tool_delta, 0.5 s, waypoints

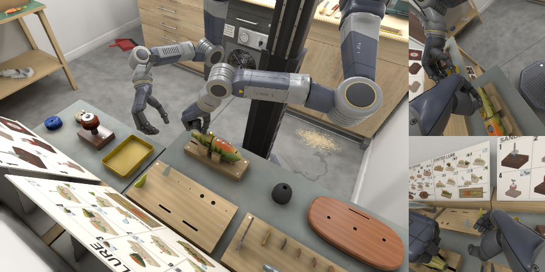R -134 583 561, 62 67 -41, -55 0 -84, 38, tips 15 20 124, 21 73 125, 4 73 125, -13 74 121, -28 76 110. L 3 598 554, 20 97 -12, 83 -24 -50, 0, tips 16 -42 124, 17 -52 124, 6 -43 70, -9 -40 62, -21 -39 56. Base. Camera 1569, 1 75 66, 100 -2 0

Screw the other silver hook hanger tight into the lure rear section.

R500500500500500500501t500500500m500500500r500499500l500500500 L501500500512479621500t500489496i502508497m500500495r500499496l500499497 B500500500
